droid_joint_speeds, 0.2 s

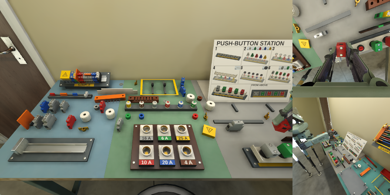R joints 85 107 -74 93 -71 104 11, 635 -291 138, 0 1 -100, 4 -100 -1, 25. Torso joints 569. Base. Camera 232 31 484, 67 27 -69, 38 -93 0

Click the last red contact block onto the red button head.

[0.27, 0.01, -0.20, -0.36, -0.07, -0.08, -1.60, 0.87, -0.001, 0.000, 0.000, 0.00]
